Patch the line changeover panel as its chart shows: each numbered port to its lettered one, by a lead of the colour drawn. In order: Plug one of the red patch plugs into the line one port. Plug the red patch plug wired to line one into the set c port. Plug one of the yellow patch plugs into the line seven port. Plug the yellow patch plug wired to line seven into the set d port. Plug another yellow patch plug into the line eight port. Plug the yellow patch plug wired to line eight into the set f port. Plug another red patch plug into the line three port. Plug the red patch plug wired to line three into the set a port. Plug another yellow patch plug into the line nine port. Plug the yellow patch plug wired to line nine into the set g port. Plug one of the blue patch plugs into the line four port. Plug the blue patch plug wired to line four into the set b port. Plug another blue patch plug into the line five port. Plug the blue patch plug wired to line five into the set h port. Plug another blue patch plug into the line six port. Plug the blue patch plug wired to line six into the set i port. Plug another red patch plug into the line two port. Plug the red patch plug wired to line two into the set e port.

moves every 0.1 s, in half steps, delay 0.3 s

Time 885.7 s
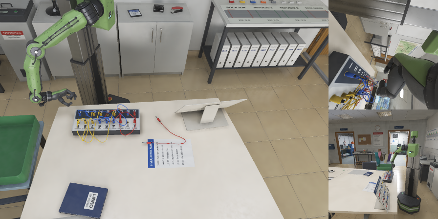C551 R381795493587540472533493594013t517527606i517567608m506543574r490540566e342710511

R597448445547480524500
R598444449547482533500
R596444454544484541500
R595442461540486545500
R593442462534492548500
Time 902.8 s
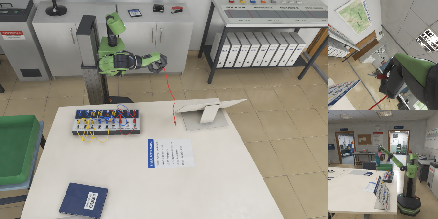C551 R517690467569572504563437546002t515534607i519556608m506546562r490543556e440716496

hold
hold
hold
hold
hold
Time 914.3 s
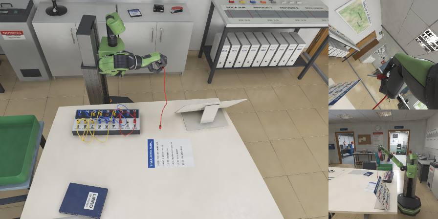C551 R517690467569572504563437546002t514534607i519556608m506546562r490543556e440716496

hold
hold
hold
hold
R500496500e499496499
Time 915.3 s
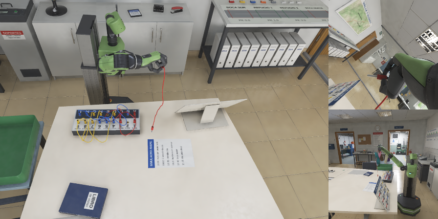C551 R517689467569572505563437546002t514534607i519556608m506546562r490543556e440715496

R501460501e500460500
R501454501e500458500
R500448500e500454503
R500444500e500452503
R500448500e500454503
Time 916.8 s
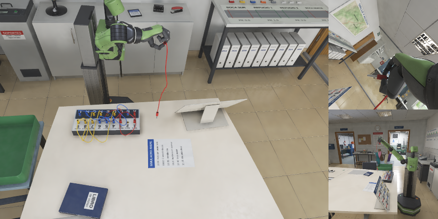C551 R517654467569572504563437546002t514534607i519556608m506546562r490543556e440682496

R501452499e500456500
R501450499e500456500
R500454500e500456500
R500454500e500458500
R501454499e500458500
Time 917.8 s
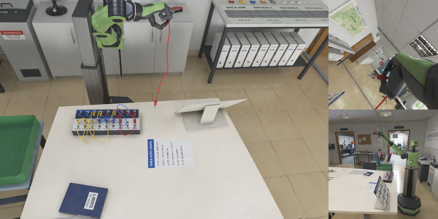C551 R517629467569572504563437546002t514534607i519556608m506546562r490543556e440657496

R501452499e500456500
R503452500e500456500
R501452501e500456500
R500452500e500456500
R500452500e500456500
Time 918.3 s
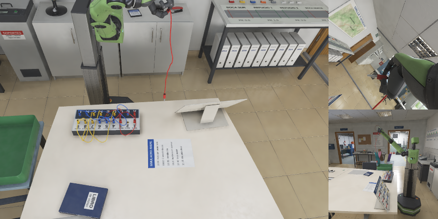C551 R517617467569572504563437546002t514534607i519556608m506546562r490543556e440645496

R500454500e500456500
R501456499e499458499
R501462499e499460496
R500470500e499466496
R500476500e499476499
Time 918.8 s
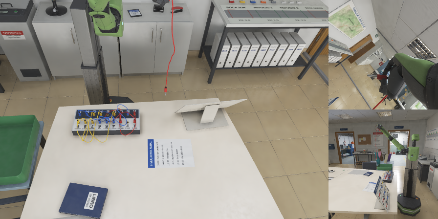C551 R517604467569572504563437546002t514534607i519556608m506546562r490543556e440632496

R499484501e500484500
R499490501e500492500
hold
hold
hold
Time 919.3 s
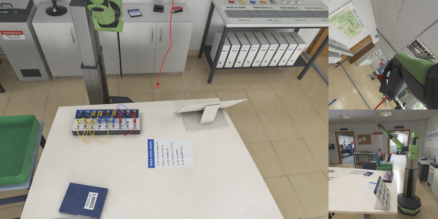C551 R517598467569573505563438547002t514534607i519556608m506546562r490543556e440624495

hold
hold
hold
B503500501
B510500504
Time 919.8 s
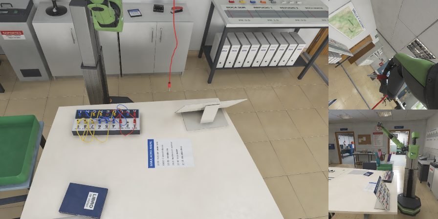C551 R517597467569573505563438546002t514534607i519556608m506546562r490543556e440624495

R504500502 B520500508
B531500514
B541501519
B549501522
B556501523
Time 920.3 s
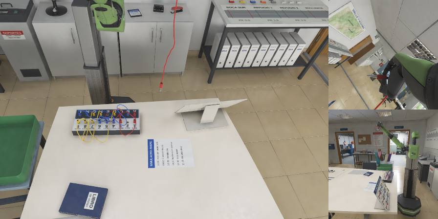C551 R522597468569572506562437547002t514534607i519556608m506546562r490543556e445624496

B561502524
R501500504 B564502526
R504500504 B566502525
B567502525
B565502525
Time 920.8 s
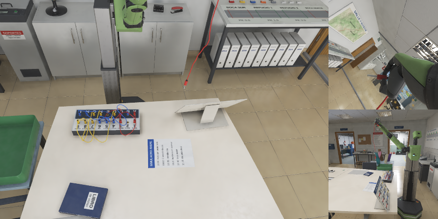C551 R565597480568572512558437552002t514534607i519556608m506546562r490543556e481624500

B560502523
B555501521
B548501517
R490496498 B540501515
B530501512
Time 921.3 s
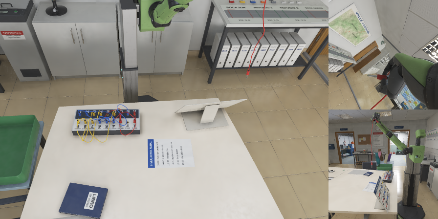C551 R612598498566573518553438558002t514534607i519556608m506546562r490543556e526624510

B519500507
B509500502
B502500493
B499500479
R492498497 B499500463
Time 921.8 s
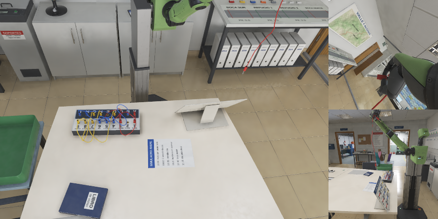C551 R634598509565573521550438560002t514534607i519556608m506546562r490543556e550624517

B500500450
R500500497 B500500439
B500500433
R494498500 B500500433
B500500437
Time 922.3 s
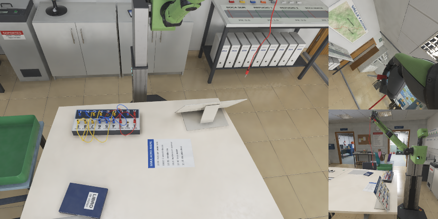C551 R618597493568573513557438553002t514534607i519556608m506546562r490543556e540624513

B500500445
B500500457
R507500504 B500500472
hold
R506500503
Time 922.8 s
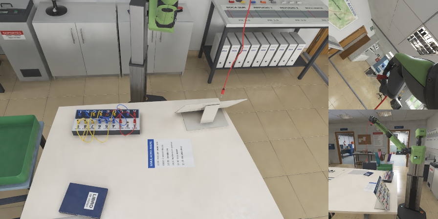C551 R586597469569572497568437539002t514534607i519556608m506546562r490543556e516624507

R506500503
hold
hold
hold
hold
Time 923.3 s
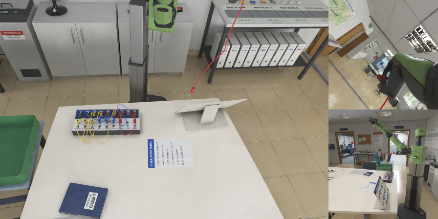C551 R582597467569573494569438537002t514534607i519556608m506546562r490543556e510624506

hold
hold
R506506489501502499500
R511514476506506497500
R514520462509508497500
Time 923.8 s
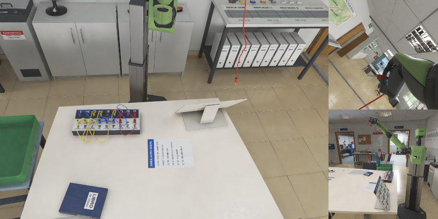C551 R582597467569573495569438537002t514534607i519556608m506546562r490543556e510624506

R517524457510510496500
R520528448510512493500
R519534441510516493500
R516538433510518493500
R515540425512520492500
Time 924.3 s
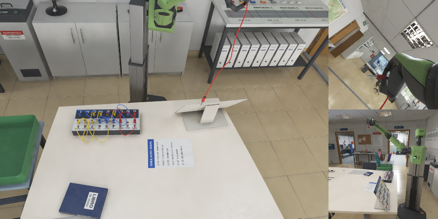C551 R586602458570571495569433527002t514534607i519556608m506546562r490543556e512627503

R514546416510524490500
R507548405507530488500t503510494
R499546397505534485500
R491546391502538484500t503512493i503487492
R480544388499540484500t503515492i503485490
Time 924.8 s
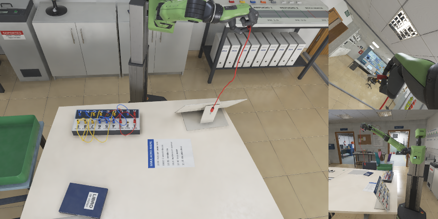C551 R590614437574566487567426507002t514534607i519556608m506546562r490543556e515635497

R470540389496544484500t503517491i504484489
R461536391493546487500t503519489i504482487
R451534395492548488500t503520488i504481486
R439532400490548490500
R431532406490550490500
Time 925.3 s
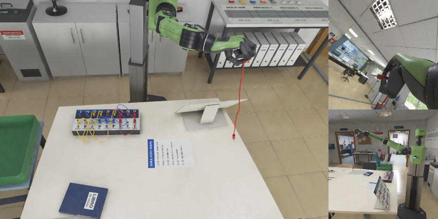C551 R585626406574555460553417484002t515534607i519556608m506546562r490543556e516646491

R422530411490552490500t504520488
R415528418492554491500
R409530426493554496500
R404530436496556496500
R400530446497556497500
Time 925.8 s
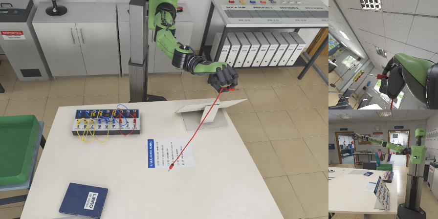C551 R566635378552544427534411470002t515534606i519556607m506546562r490543556e514655487

R397532457500556497500
R399532471500552497500
R406532481503548497500
R406536490507550499500
R398540500510554499500
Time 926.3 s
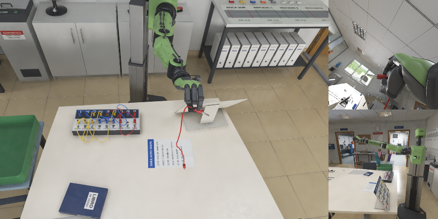C551 R537644362510541409512409460002t515534606i519556607m506546562r490543556e513662485

R396546509513558496500
R396552521514558495500
R401558532517558495500
R409564544520556495500
R423564550521552496500
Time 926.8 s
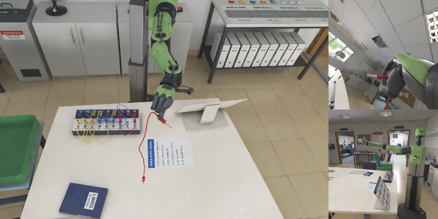C551 R508656362468549419487413452002t515534606i519556608m506546562r490543556e511667484

R437568553523546495500
R452568554524540497500
R464566550523534498500
R474562546521528499500
R482558542520524501500
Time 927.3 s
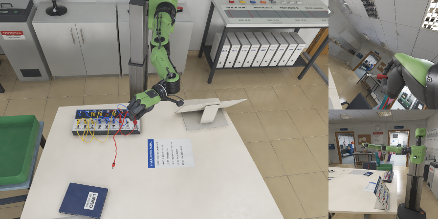C551 R485675375439564453460424449002t515534606i519556608m506546562r490543556e511672483

R488552536518518502500
R492546529517514501500
R494538525514512500500t504518489i503482487
R495526521511510500500t504515492i503485490
R498520516508508500500t503511494i502488492m500500499r500500499
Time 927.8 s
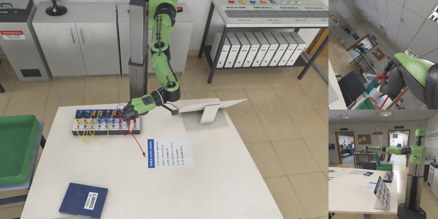C551 R479692386431570481448434446002t515534606i519556608m506546562r490543556e511679483

Rt502509495i501490494
R500502503
Rm500500501
hold
hold
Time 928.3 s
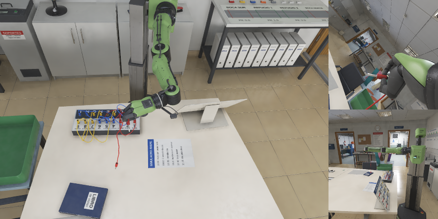C551 R479697390430571490444438445002t515534607i518556608m506546562r490543555e512681483

hold
hold
hold
hold
hold
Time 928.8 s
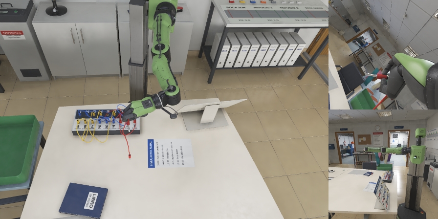C551 R478697390430571491444438445002t515534607i519556608m506546563r490543555e512681483

hold
hold
hold
hold
hold
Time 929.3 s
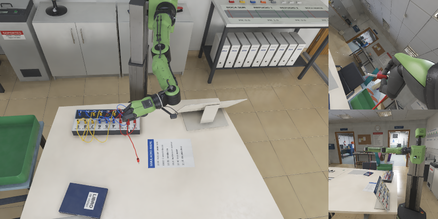C551 R478697390430571491444438445002t515534607i519556608m506546563r490543555e512681483

hold
hold
hold
hold
hold
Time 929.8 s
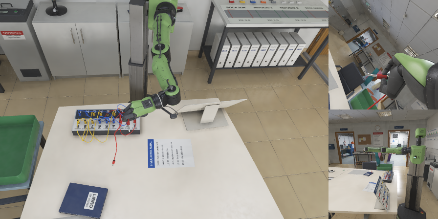C551 R478697390430571491444438445002t515534607i519556608m506546563r490543555e512681483

hold
hold
hold
hold
hold
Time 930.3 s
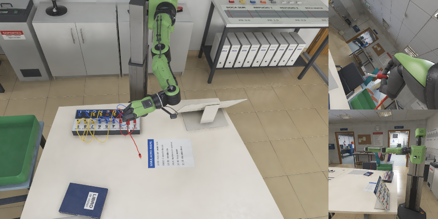C551 R478697390430571491444438445002t515534607i519556608m506546563r490543555e512681483

hold
hold
hold
hold
hold
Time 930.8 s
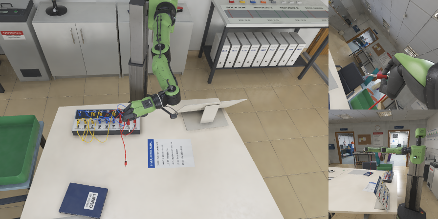C551 R478697390430571491444438445002t515534607i519556608m506546563r490543555e512681483

hold
hold
hold
hold
hold
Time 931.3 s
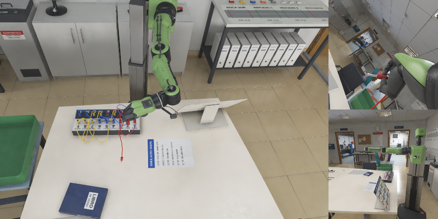C551 R478697390430571491444438445002t515534607i519556608m506546563r490543555e512681483

hold
hold
Rt500509496r500500501
hold
hold
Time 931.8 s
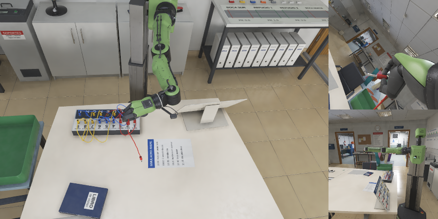C551 R478697390430571491444438445002t515534607i519556608m506546563r490543555e512681483

hold
hold
hold
hold
hold
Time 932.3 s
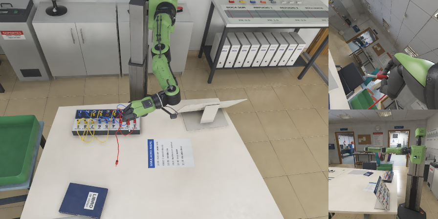C551 R478697390430571491444438445002t514534607i519556608m506546563r490543556e512681483

hold
hold
hold
hold
hold
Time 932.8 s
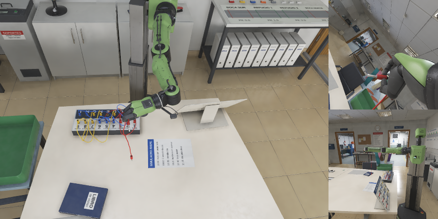C551 R478697390430571491444438445002t514534607i519556608m506546563r490543556e512681483

hold
hold
hold
hold
hold
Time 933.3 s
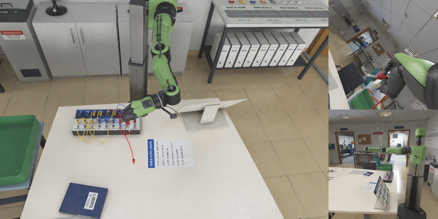C551 R478697390430571491444438445002t514534607i519556608m506546563r490543556e512681483

hold
hold
hold
hold
hold
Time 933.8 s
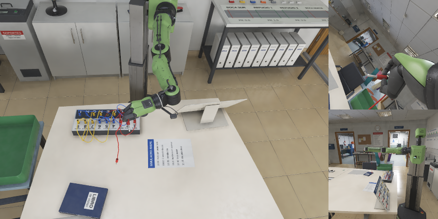C551 R478697390430571491444438445002t514534607i519556608m506546563r490543556e512681483

hold
hold
Rt502509495
hold
hold
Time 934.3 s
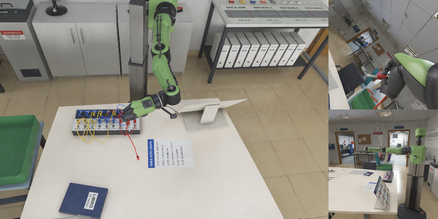C551 R478697390430571491444438445002t514534607i519556608m506546563r490543556e512681483

hold
hold
hold
hold
hold
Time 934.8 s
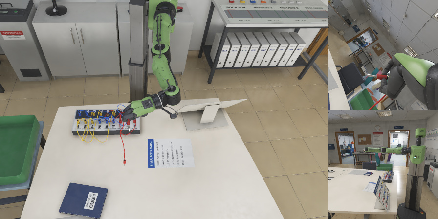C551 R478697390430571491444438445002t514534607i519556608m506546563r490543556e512681483

hold
hold
hold
hold
hold
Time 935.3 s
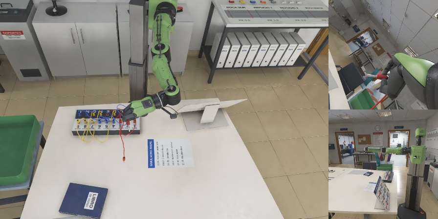C551 R478697390430571491444438445002t514534607i519556608m506546563r490543556e512681483

hold
hold
hold
hold
hold
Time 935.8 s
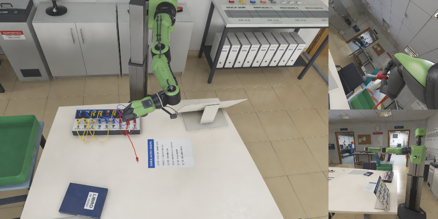C551 R478697390430571491444438445002t514534607i519556608m506546563r490543556e512681483

hold
hold
hold
R500500503508498500500
R503504506517496501500
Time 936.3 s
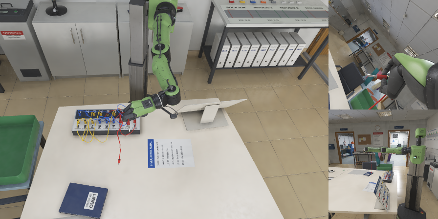C551 R478697390430571491444438445002t514534607i519556608m506546563r490543556e512681483

R504506507523494501500
R504508510527494499500
R504508513531492501500
R505508514537490501500
R507510516541486500500
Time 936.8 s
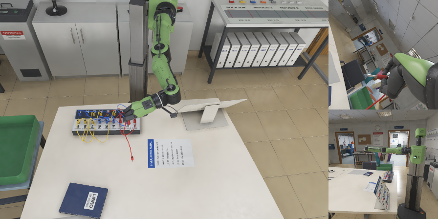C551 R479699392430572498447446435002t514534607i519556608m506546563r490543556e512681483

R507512516547482500500
R509516519552478500500
R512520522557476502500
R516526523559472505500
R520534525561470509500
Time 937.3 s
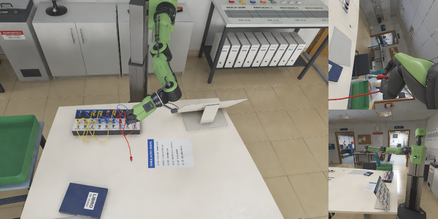C551 R480702396429568516457476413002t514534607i519556608m506546563r490543556e512680483

R523542525555474514500
R525552523546480517500
R522566529538490520500
R517578536530498524500
R507580543519508526500
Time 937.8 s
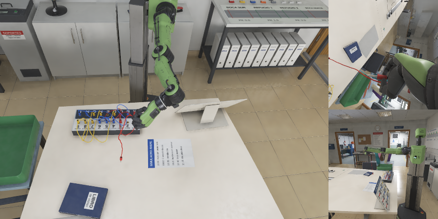C551 R485710403418548530480523405002t514534607i519556608m506546563r490543556e515683483

R496576551508518526500t502510494i502489493
R490570559502524523500t503512493i503487492
R488564563499528520500t503514492i502485490
R491562566499528520500t504516491i503484489
R494562566498526518500t504518489i504482487
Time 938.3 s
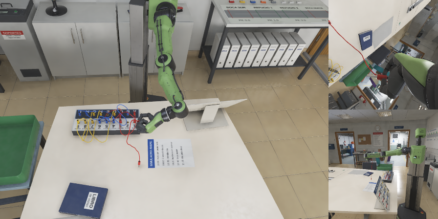C551 R487730414412522542467536413002t514534606i520556608m506546563r490543556e519697484

R498564562497522517500t504520488i504481486
R498568559494514517500
R500578547488502517500t504518489i504482487
R500584535481488518500t504519489
R502588526478476518500t504518489
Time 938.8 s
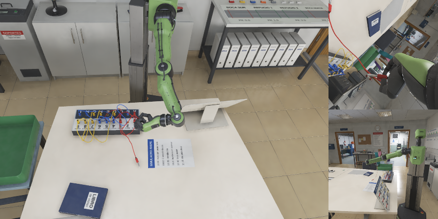C551 R486748432421509561443526422002t515534606i519556607m506546563r490543556e519711487

R502588523476466512500t504519489
R499584528476462506500t504520488i504481486
R490576539479460501500t504518489i504482487
R481572550485462495500t503515492i503485490
R473566559489466491500t503513493i503486491m500500499
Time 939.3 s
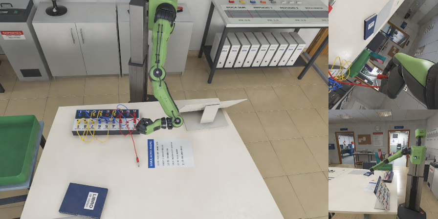C551 R486771440410507543457502410001t515534606i519556607m506546563r490543556e510727495

R468560563492472488500t502511495i502488493
R464556567496476487500t503513493i503486491
R461548567499478484500t503515492i503485490m500499500
R458540569501480483500t502511494i501488493r500500499
R461532567503484483500
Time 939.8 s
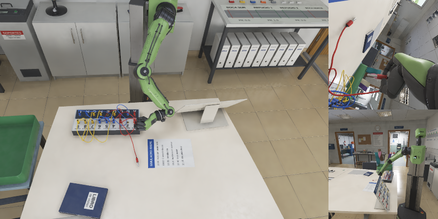C551 R479789454402517510488492401002t515534607i520556608m507546562r490543556e488731503

R464528561506488483500t502509496i501490494
R470522553506492486500t503511494i500489493
R474516546505496487500t503509495i501490494r500500501
R480512538505496490500
R485508531503498492500
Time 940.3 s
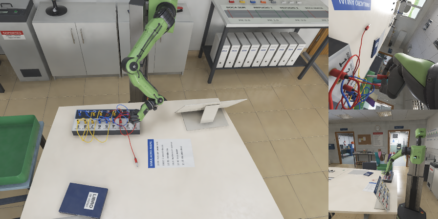C551 R468799471405532495503496400001t514534607i519556608m507545562r490543555e471725509

R492504518502500496500
hold
hold
hold
hold
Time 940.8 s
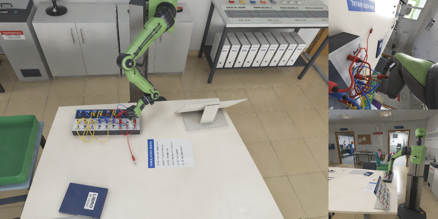C551 R464801479408540494505498400001t515534607i521556608m507545562r490543556e464721512

hold
R499500501494506500500
R499500501486512500500
R499500501480516499500
R499500501477518496500
R499502501480516497500
